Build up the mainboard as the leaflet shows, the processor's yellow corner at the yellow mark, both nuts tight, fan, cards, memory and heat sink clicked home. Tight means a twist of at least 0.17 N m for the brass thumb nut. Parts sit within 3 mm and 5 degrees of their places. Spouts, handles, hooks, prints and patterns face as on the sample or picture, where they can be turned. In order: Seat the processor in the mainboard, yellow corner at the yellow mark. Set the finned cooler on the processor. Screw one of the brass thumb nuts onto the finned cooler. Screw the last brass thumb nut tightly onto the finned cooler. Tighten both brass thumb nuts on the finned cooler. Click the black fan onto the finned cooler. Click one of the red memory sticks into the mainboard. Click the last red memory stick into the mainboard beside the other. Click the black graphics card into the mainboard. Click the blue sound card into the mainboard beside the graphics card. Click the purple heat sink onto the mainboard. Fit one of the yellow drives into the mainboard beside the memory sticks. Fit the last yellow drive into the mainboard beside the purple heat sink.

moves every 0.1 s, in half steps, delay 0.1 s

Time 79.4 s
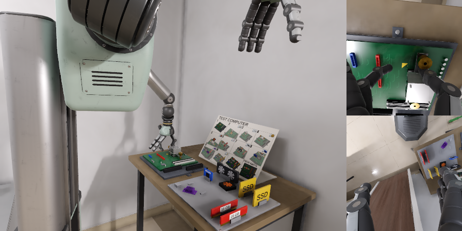C510 R552476368499600500479500598126t500425645i523574647m500574647r477574647e520402296 L493607558501600500585499553049t500536645i523397629m500470646r477398629e448480530

L469498522t500493499
L476498534
L488498537
L505500529t500503501
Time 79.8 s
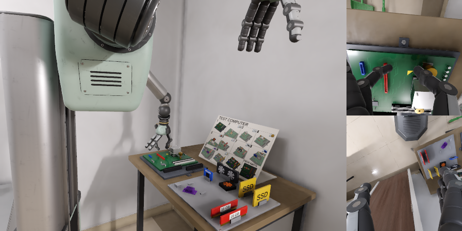C510 R551476367499600500479500598126t500425645i523574647m500574647r477574647e520402297 L488606563500600500585500553039t500527644i523397629m500470646r477398629e447480530

L517498525t500504501
L525498519t500506501
L533498513t500507501
L532496493t500508501
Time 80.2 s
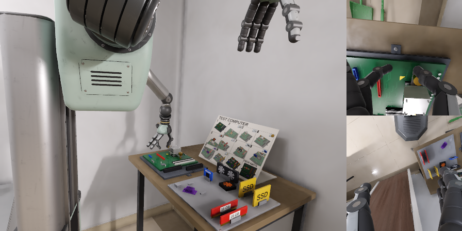C510 R552476368499600500479500598126t500425645i523574647m500574647r477574647e520402296 L492607568500600500584500554041t500528644i523397629m500470646r477398629e452482530

L527496476t500507501
L520496464t500505501
L509496463
L493496468t500498500
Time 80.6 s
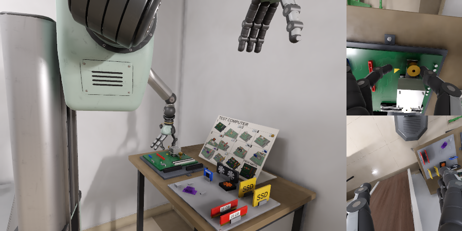C510 R552476368499600500479500598126t500425645i523574647m500574647r477574647e520402296 L497607563500600500584500554051t500538646i523397629m500470646r477398629e453482530

L482498473t500496500
L474498480t500495500
L466500486t500493499
L467500503t500492499
